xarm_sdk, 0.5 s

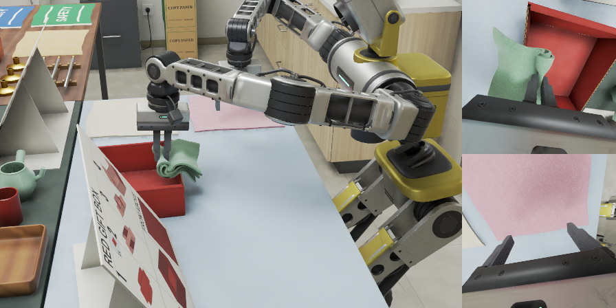R 332 -209 67, 0 0 -100, -100 2 0, 108. L 564 102 93, 8 -1 -100, 100 0 8, 9. Base. Camera 602 1300 739, -14 -87 -48, -99 16 -1
right.set_servo_cartesian([332.0, -209.4, 66.7, -179.9, -0.1, -91.0])
right.set_gripper_position(834)
left.set_servo_cartesian([563.6, 101.8, 93.4, 175.3, 0.3, 89.8])
left.set_gripper_position(67)
base.move(0.0, 0.0, 0.0)

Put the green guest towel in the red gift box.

right.set_servo_cartesian([332.1, -209.3, 66.6, -179.9, -0.1, -91.0])
left.set_servo_cartesian([586.9, 101.0, 56.4, 173.8, 0.3, 89.6])
left.set_gripper_position(31)
base.move(-0.2, 0.0, 0.0)
